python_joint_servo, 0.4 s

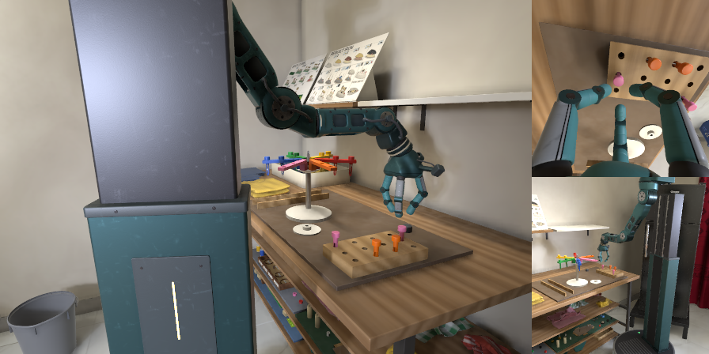R joints 77 26 62 -12 -51 -161, 179 -501 131, 0 1 -100, 2 100 1, 32, tips 0 -24 153, 21 12 152, -21 12 152. Torso joints 839. Base. Camera -591 -144 401, 98 0 -21, -1 -100 -3
arm.servo_j([1.341, 0.462, 1.088, -0.209, -0.892, -2.813])
arm.gripper.move(0.032)
arm.move_thumb(0.000, -0.024, 0.153)
arm.move_index(0.021, 0.012, 0.152)
arm.move_middle(-0.021, 0.012, 0.152)
torso.move(0.839)
base.move(0.000, 0.000, 0.000)

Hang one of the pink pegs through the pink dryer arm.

arm.servo_j([1.356, 0.478, 1.005, -0.226, -0.810, -2.783])
